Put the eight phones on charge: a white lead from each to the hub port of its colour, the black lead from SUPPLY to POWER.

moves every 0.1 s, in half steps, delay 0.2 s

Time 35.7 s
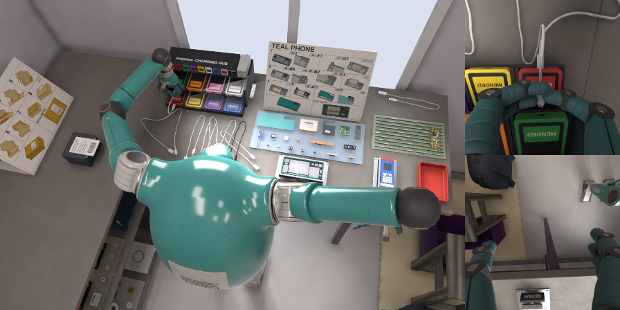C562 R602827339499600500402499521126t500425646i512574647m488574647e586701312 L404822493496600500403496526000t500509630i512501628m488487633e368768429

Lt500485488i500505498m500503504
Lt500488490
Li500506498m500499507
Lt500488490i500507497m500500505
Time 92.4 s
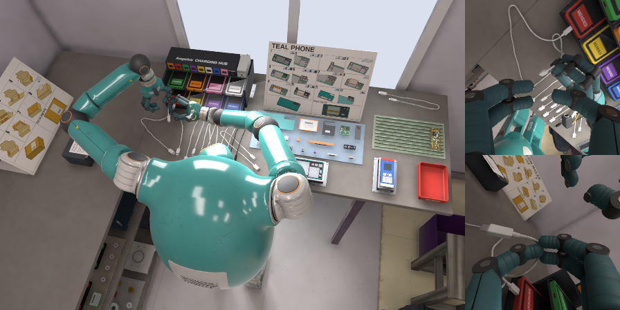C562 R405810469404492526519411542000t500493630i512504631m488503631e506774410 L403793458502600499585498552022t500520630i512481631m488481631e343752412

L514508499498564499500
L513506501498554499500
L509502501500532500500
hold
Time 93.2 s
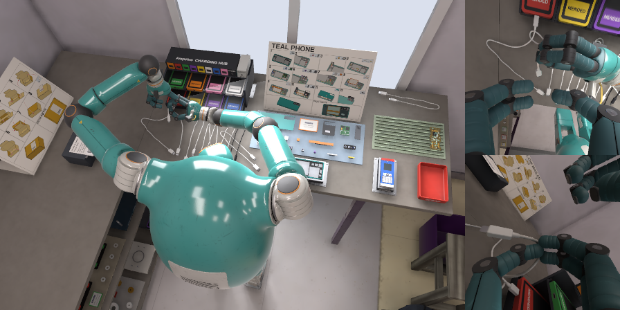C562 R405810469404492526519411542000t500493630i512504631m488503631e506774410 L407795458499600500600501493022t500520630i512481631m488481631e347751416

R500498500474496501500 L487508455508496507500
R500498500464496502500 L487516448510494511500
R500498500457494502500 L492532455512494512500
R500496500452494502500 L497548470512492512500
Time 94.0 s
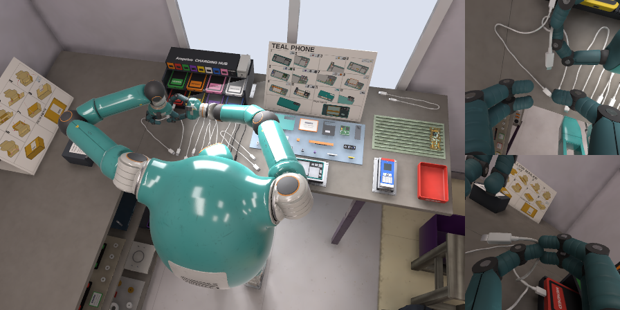C562 R405810469402501521517443580000t500493630i512503631m488503631e506768412 L404806446486598513599514502022t500520630i512481631m488481631e342752411

L505504515
hold
L500500500
hold
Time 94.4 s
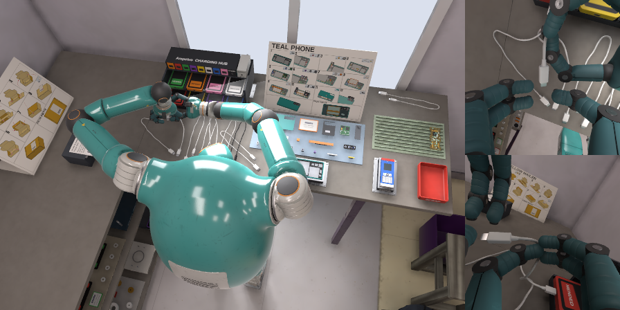C562 R405810469402503520516454587000t500493630i512503631m488503631e506766413 L405809450483597515598517504022t500520630i512481631m488481631e346756414

L501500503
L498504515505498499500t500497499i500502499m500502499
L497506528511496497500t500498500i500502500m500502500
L497504536511496497500t500497499i500503499m500503499
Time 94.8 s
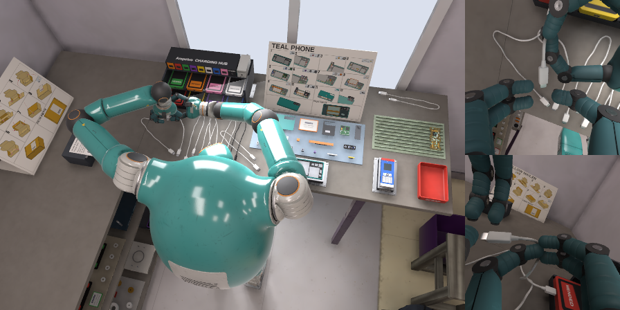C562 R405809469402503520516454587000t500493630i512503631m488503631e506766413 L406809450483597516599517504022t500520630i512481631m488481631e346756414

L498500534508496498500t500494497i500505498m500505498
L499500521t500499500i500501500m500501500
Lt500501501i500499501m500499501
Lt500503502
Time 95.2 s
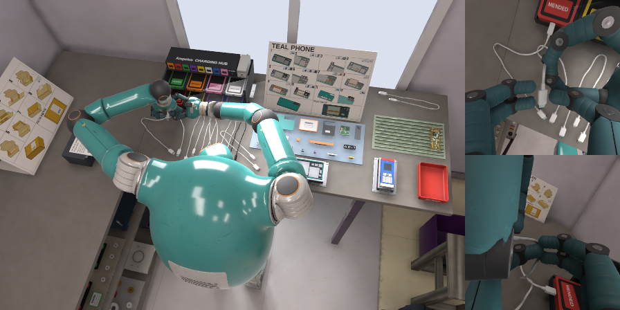C562 R405810469402503520516454587000t500493630i512503631m488503631e506766413 L405810457484596522599514509013t500515628i512485629m488485629e346757414

hold
Lt500496500i500504500m500504500
L498500499t500494500i500505500m500505500
Li500505500
Lt500496500i500505500m500505500
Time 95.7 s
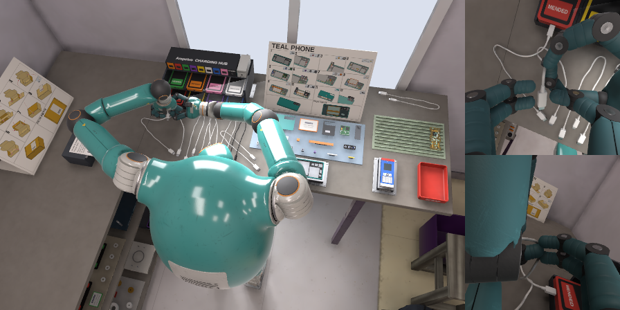C562 R405809469402503520516454587000t500493630i512503631m488503631e506766413 L405810458484596522599514509016t500517629i512484631m488484630e346757414

Lt500502500i500505500m500505500
Li500505500m500501500
Li500505500m500499500
Lt500497499i500501499m500502499
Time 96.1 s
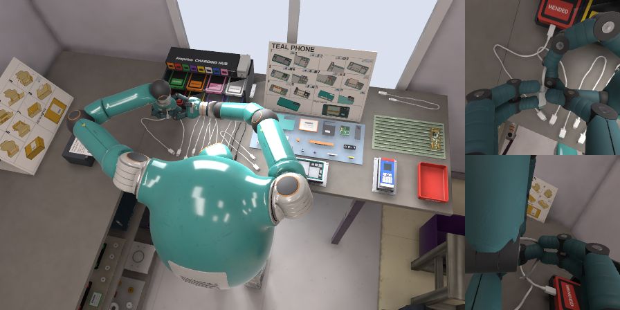C562 R405809469402503520516454587000t500493630i512503631m488503631e506766413 L405810458484596522599514508006t500512630i512490631m488489631e346757414

Lt500492496i500504497m500506497
Lt500488493i500507495m500510495
Lt500487492i500509494m500511494
Li500510494
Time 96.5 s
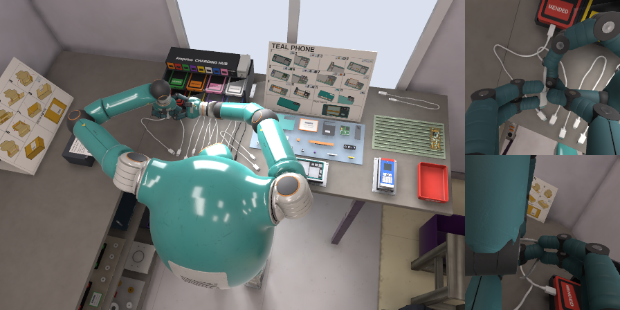C562 R405809469402503520516454587000t500493630i512503631m488503631e506766413 L405810458484596522599514509005t500513630i512493630m488490630e346757414

Lt500486491m500510495
hold
hold
hold
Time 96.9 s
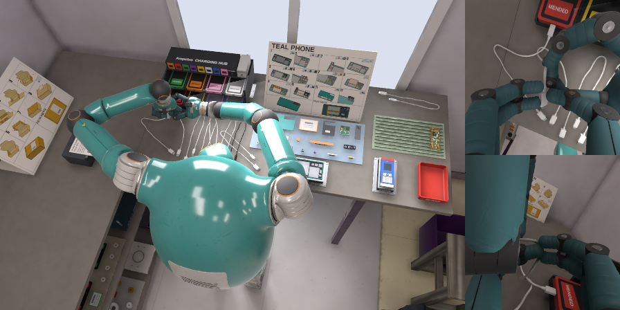C562 R405809469402503520516454587000t500493630i512503631m488503631e506766413 L405810458484596522599514509004t500513630i512493630m488491630e346757414

hold
hold
hold
hold
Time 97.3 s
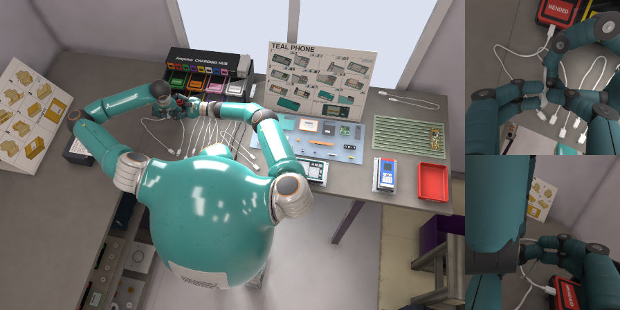C562 R405809469402503520516454587000t500493630i512503631m488503631e506766413 L405810458484596522599514509004t500513631i512493630m488491630e346757414

hold
hold
Lt500492495i500505498m500505498
Lt500500499i500501500m500501500
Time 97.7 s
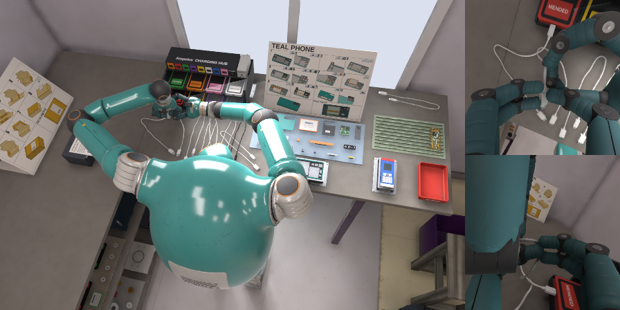C562 R405809469402503520516454587000t500493630i512503631m488503631e506766413 L405810458484596522599514509004t500513631i512493630m488491630e346757414

Lt500502500i500498500m500498500
Lt500503500i500497500m500497500
Lt500504500i500495500m500495500
Lt500505500i500491500m500494500
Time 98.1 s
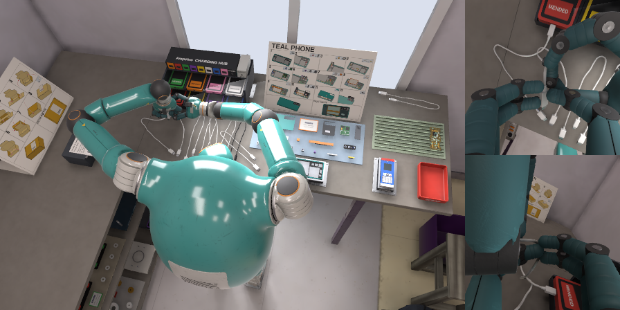C562 R405809469402503520516454587000t500493630i512503631m488503631e506766413 L405810458484596522599514509005t500514631i512493630m488491630e346757414

Lt500503499
L501500498
Lt500500499
L500500500m500499501
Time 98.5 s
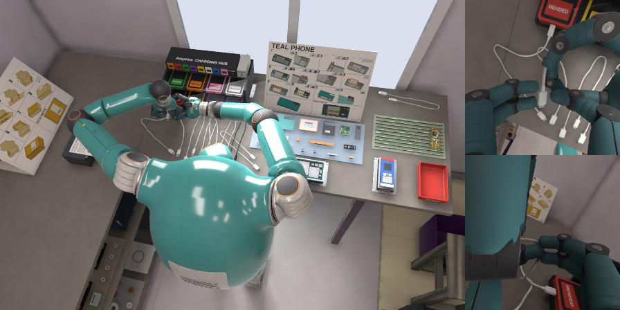C562 R405809469402503520516454587000t500493630i512503631m488503631e506766413 L405810458484596522599514509016t500518630i512486630m488485630e346757414

hold
Lt500499500
hold
hold
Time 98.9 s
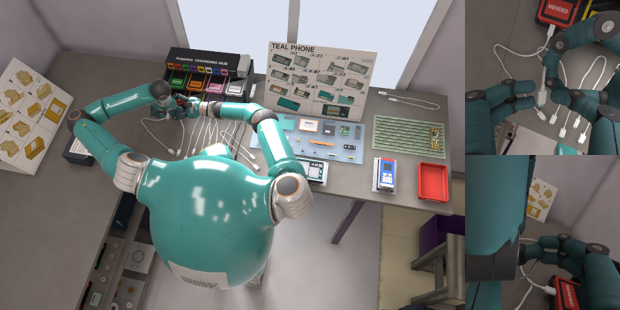C562 R405809469402503520516454587000t500493630i512503631m488503631e506766413 L405810458484596522599514508017t500518629i512484630m488483631e346757414

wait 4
L498500499512508488500
L498500496523518474500
L497500493517520459500
L496502495506520450500
L497504498501520444500
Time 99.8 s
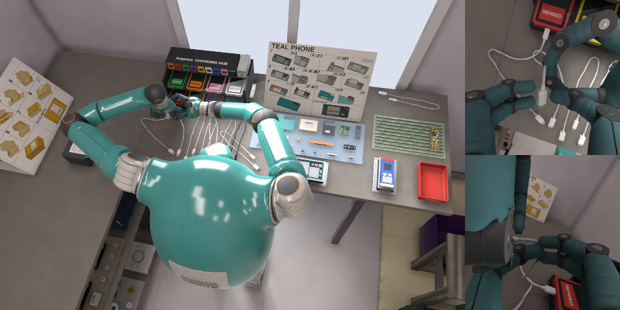C562 R405810469402503520516454587000t500493630i512503631m488503631e506766413 L405810458494595531600505503017t500518629i512484630m488483631e340755408

L498504499500520442500
L498502499500518442500
L496502502502516445500
L497502505502514457500e486530468
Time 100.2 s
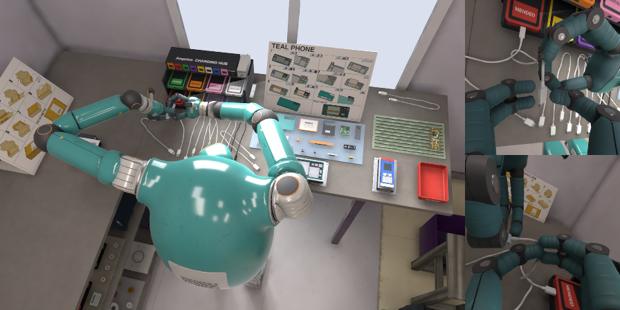C562 R405810469402503520516454587000t500493630i512503631m488503631e506766413 L406811456536588530593466487017t500518629i512484630m488483631e330743390

L498502503502510469500
L500502500501506482500
R500500500
hold
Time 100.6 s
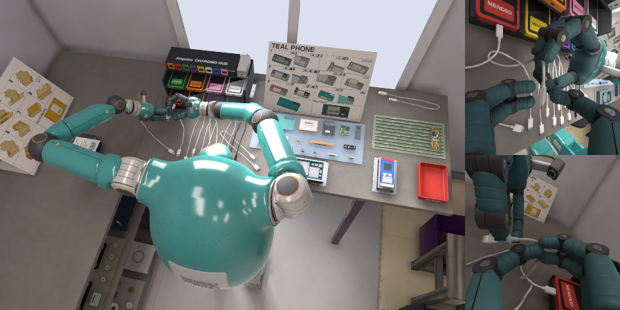C562 R405809469402503520516454587000t500493630i512503631m488503631e506766413 L406811457565571526576438478017t500518629i512484630m488483631e327746383

hold
hold
hold
Lt500495500i500505500m500505500
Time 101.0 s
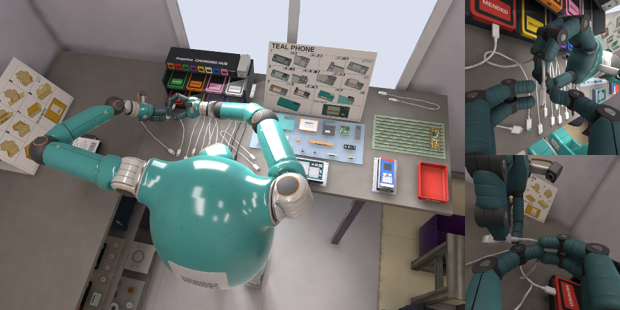C562 R405809469402503520516454587000t500493630i512503631m488503631e506766413 L406811457568569525574437477017t500518629i512484630m488483631e327748383

hold
L502500501m500505500
Lt500496500i500505500m500505500
Li500505500m500505500
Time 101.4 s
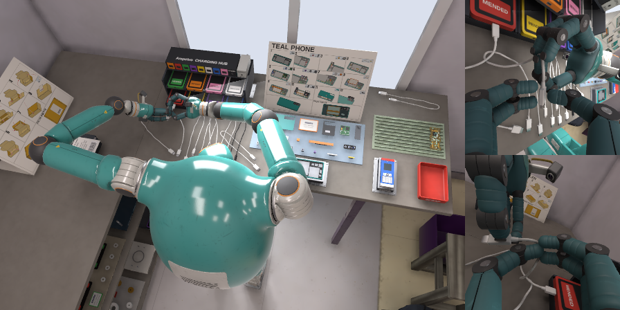C562 R405809469402503520516454587000t500493630i512503631m488503631e506766413 L406811457567569525574437477009t500514629i512487630m488487631e327748383

Lt500497500m500505500
Lt500501499i500500501m500501499
Lt500496496i500503498m500503497
Lt500491493i500506495m500506495
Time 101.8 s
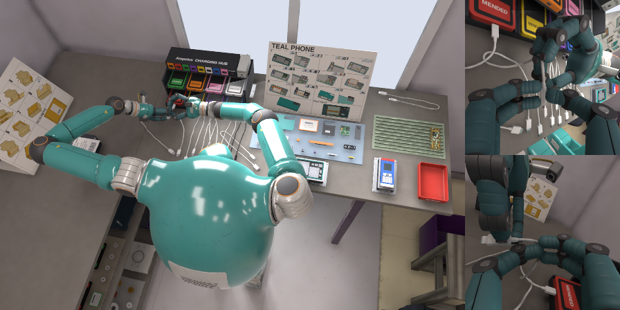C562 R405809469402503520516454587000t500493630i512503631m488503631e506766413 L406811457567569525574437477004t500512630i512491631m488491631e327748383

Lt500488492i500509494m500509495
hold
Lt500489493
Lt500490494i500508496m500508497
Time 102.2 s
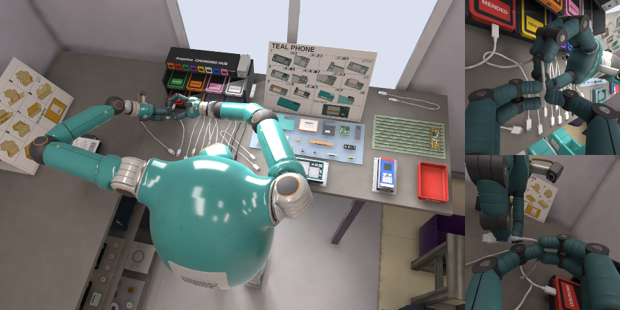C562 R405809469402503520516454587000t500493630i512503631m488503631e506766413 L406811457567569525574437477002t500511629i512492630m488492629e327748383

Lt500492495i500506497m500506497
hold
Lm500506497
hold
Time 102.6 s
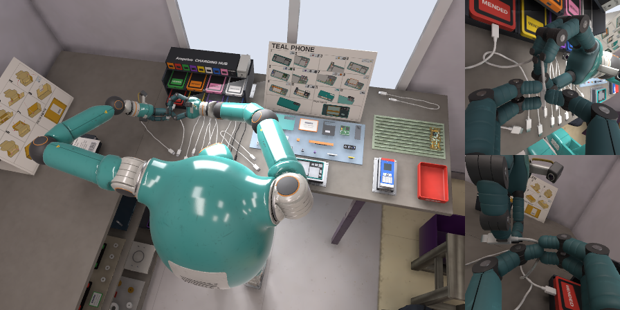C562 R405809469402503520516454587000t500493630i512503631m488503631e506766413 L406811457567569525574437477002t500511629i512492630m488492630e327748383

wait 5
Rt500505497i500497498m500497498
Rt500498498i500504499m500504499
Rt500490500i500513500m500513500
Rt500487500i500515500m500515500
Rt500488500i500514500m500514500
Rt500494500i500507500m500507500
Rt500498500
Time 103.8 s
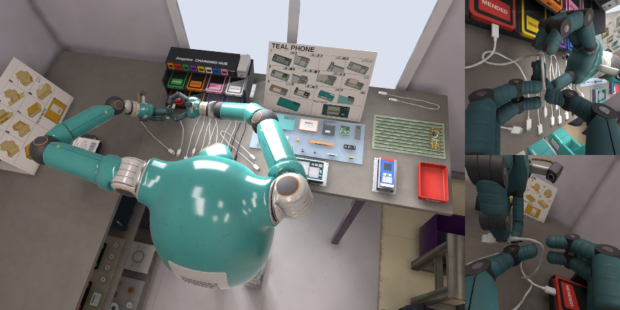C562 R405809469402503520516454587014t500483630i512514630m488515631e506766413 L406811457567569525574437477002t500511629i512492630m488492630e327748383

hold
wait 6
R505500499
R517500499
R528498496505500499500
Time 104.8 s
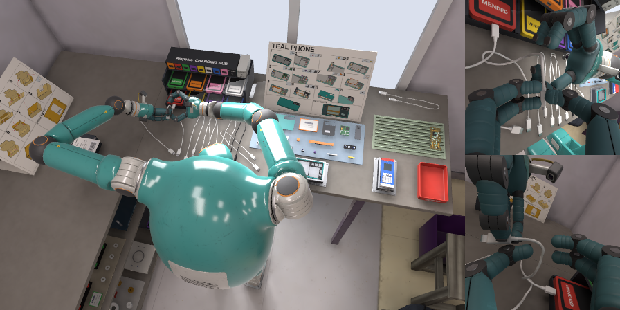C562 R405809469402503520516454587022t500480630i512519630m488519630e506766413 L406811457567569525574437477002t500511629i512492630m488492630e327748383

R536498494514498497500e538480514
R539498493527496493500 L500498500499502495500
R542498492544494489500 L500496500494504487500
R544496493558492485500 L499492502492506481500
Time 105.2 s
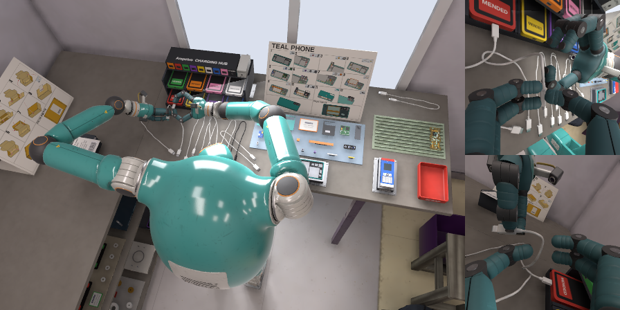C562 R412809467402504519514447583022t500480630i512519630m488519630e512764415 L406811457568569525573436477002t500511629i512492630m488492630e327748383

R541498497566492483500 L500492500488506477500
R536498498571492482500e533482503 L501490498486508473500
R531496500575490480500 L501488498486510468500
R521496501580490480500 L501486498486512466500
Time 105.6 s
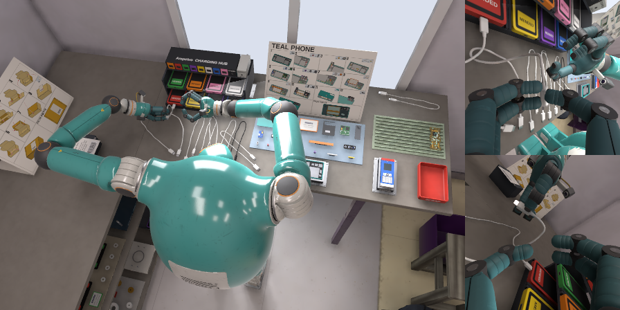C562 R421809466402508517502415552022t500480630i512519630m488519630e522760416 L406809457579559517562424479002t500511629i512492630m488492630e327755382

R509500501581490481500 L503486499484512465500
R502500501582490479500 L504486500484510465500
R500498500583490478500e512494500 L503488499483510466500
R501498498583490478500 L503490499485510467500
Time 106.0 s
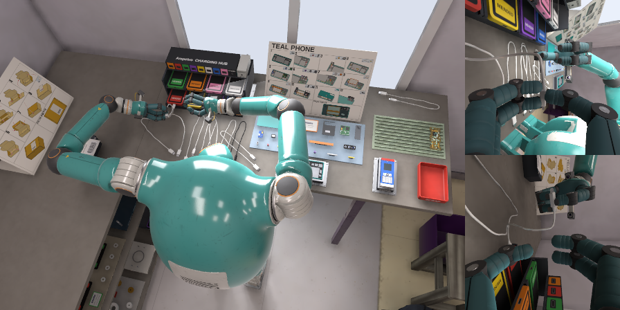C562 R424808466402513516486401494022t500480630i512519630m488519630e527758416 L407805456592538503538409485002t500511629i512492630m488492630e330768383

R500498500582490479500 L503490499487510471500
R500500500581490481500 L503492499488508474500
R498500499579490482500 L503492499489508479500
R498500499572490480500 L503494499492506486500
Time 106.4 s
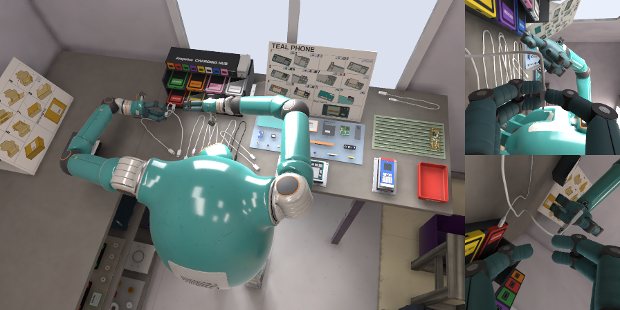C562 R425808466404519519473428436022t500480630i512519630m488519630e531759416 L407802456599515493515401494002t500511629i512492630m488492630e335779387

R500498500569492483500
R500498500563492484500
R501502498555494486500
R500500500540496491500
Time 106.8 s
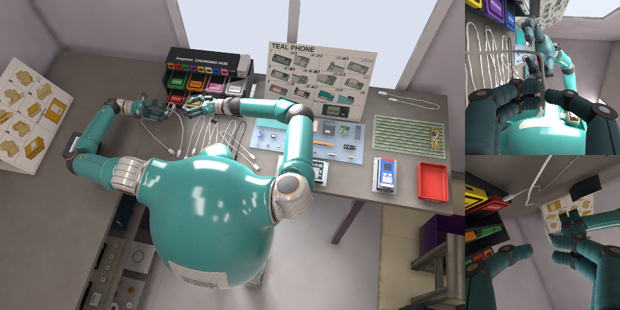C562 R424808466405521524471475407022t500480630i512519630m488519630e535763414 L408801455599506489506400498002t500511629i512492630m488492630e338783389

R500500500519498495500
hold
hold
hold
